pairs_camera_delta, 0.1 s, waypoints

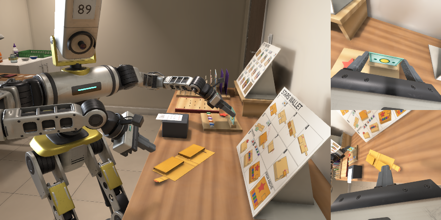R -43 111 801, 65 48 58, 1 76 -65, 0. L 315 5 1304, 79 60 14, -7 32 -95, 91. Base. Camera 505, 1 -95 -32

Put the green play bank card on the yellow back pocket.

R: position x=+0 y=+0 z=+0 grip=+1 | L: position x=+0 y=+0 z=+0 rotation rx=+0.0 ry=+0.0 rz=+0.0 grip=-11 | base forward=+0 left=+0 turn_left=+0.0
